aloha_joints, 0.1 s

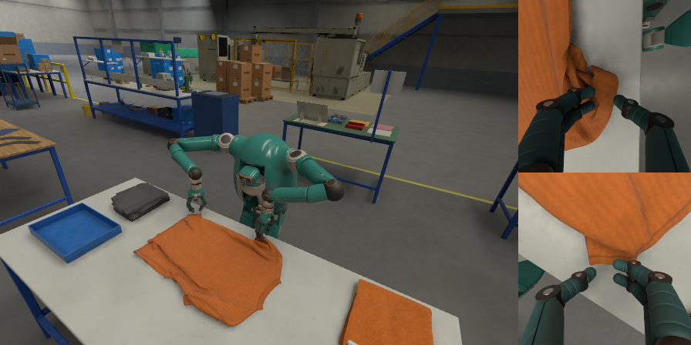R joints 63 76 -68 134 72 -79 118, 326 -247 43, 3 -2 -100, 71 -70 4, 23, tips 0 -21 145, 12 20 146, -12 20 146. L joints 84 73 -90 139 71 -70 78, 306 203 54, 5 -1 -100, -98 17 -5, 25, tips 0 21 145, 12 -21 146, -12 -21 146. Torso joints 470. Base. Camera 1189 656 909, -78 -44 -45, -52 86 5
[1.465, 1.278, -1.572, 2.434, 1.236, -1.225, 1.368, 0.20, 0.000, 0.021, 0.145, 0.012, -0.021, 0.146, -0.012, -0.021, 0.146, 1.108, 1.329, -1.188, 2.338, 1.249, -1.383, 2.066, 0.18, 0.000, -0.021, 0.145, 0.012, 0.020, 0.146, -0.012, 0.020, 0.146, 0.470, 0.000, 0.000, 0.000]

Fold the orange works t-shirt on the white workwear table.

[1.448, 1.263, -1.580, 2.427, 1.202, -1.224, 1.382, 0.21, 0.000, 0.023, 0.145, 0.012, -0.020, 0.147, -0.012, -0.021, 0.147, 1.096, 1.320, -1.197, 2.336, 1.220, -1.381, 2.074, 0.21, 0.000, -0.022, 0.146, 0.012, 0.021, 0.147, -0.012, 0.021, 0.147, 0.470, 0.000, 0.000, 0.000]
